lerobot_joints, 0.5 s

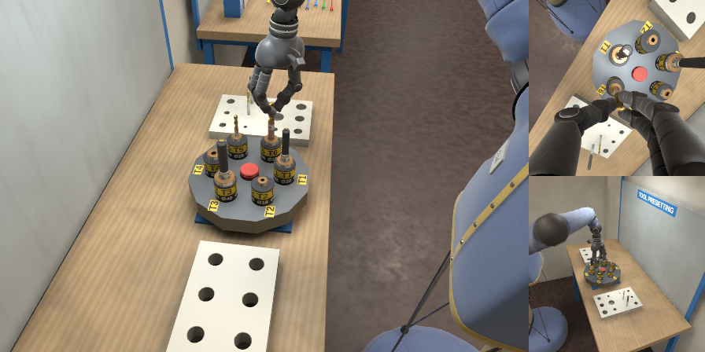R joints 132 40 -115 125 -70 23 129, 626 -163 234, 7 6 -100, 70 71 9, 1, tips 0 -11 176, 15 11 177, -15 13 178. Torso joints 614. Base. Camera 360 629 805, 25 -67 -70, -94 -34 0
{"j1.pos": 131.5, "j2.pos": 40.0, "j3.pos": -115.0, "j4.pos": 125.5, "j5.pos": -70.4, "j6.pos": 23.0, "j7.pos": 128.8, "grip.pos": 0, "thumb_x.pos": 0.0, "thumb_y.pos": -10.9, "thumb_z.pos": 176.2, "index_x.pos": 15.2, "index_y.pos": 11.5, "index_z.pos": 177.5, "middle_x.pos": -15.2, "middle_y.pos": 12.7, "middle_z.pos": 177.7, "t1.pos": 614.5, "forward.pos": 0.0, "left.pos": 0.0, "turn_left.pos": 0.0}

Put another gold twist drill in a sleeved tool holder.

{"j1.pos": 129.5, "j2.pos": 39.9, "j3.pos": -116.3, "j4.pos": 126.3, "j5.pos": -68.9, "j6.pos": 20.0, "j7.pos": 129.4, "grip.pos": 0, "thumb_x.pos": 0.0, "thumb_y.pos": -2.8, "thumb_z.pos": 172.7, "index_x.pos": 15.2, "index_y.pos": 6.4, "index_z.pos": 175.1, "middle_x.pos": -15.2, "middle_y.pos": 6.5, "middle_z.pos": 175.4, "t1.pos": 614.5, "forward.pos": 0.0, "left.pos": 0.0, "turn_left.pos": 0.0}
